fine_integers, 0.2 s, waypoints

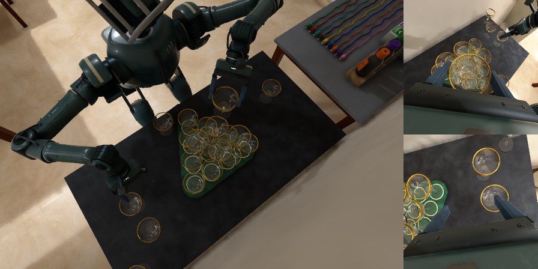R 460 -331 192, 45 2 -89, 3 -100 -1, 104. L 426 79 364, 41 -58 -71, -82 -58 1, 87. Base. Camera 665 -207 1044, -26 21 -94, 61 79 1
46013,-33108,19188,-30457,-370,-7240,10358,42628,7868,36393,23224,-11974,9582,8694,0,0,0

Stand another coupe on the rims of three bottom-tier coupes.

46124,-37521,17204,-30827,1700,-7041,10358,45443,3062,36886,23353,-11705,9715,8174,-20,2,-1
